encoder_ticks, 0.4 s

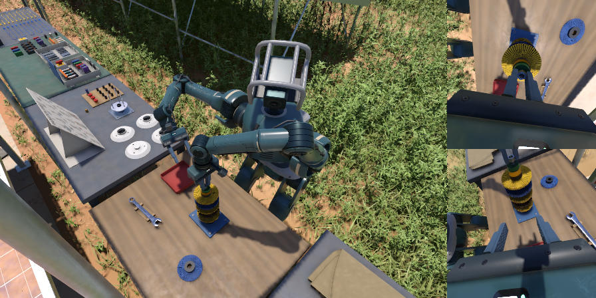R joints 113 81 -102 123 -48 58 -46, 374 -189 1025, 13 75 -65, 99 -17 0, 59. L joints 143 4 -127 92 -33 69 147, 409 -5 1042, 0 -2 -100, 100 -1 0, 16. Torso joints 324. Base. Camera 748 479 1836, -47 -52 -72, -73 69 -2
3333,2970,883,3452,1501,2711,1530,59,3671,2099,602,3096,1671,2832,3723,16,324,0,0,2048

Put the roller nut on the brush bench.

3333,2970,883,3452,1500,2710,1530,59,3674,2101,606,3091,1673,2841,3720,9,324,0,0,2048
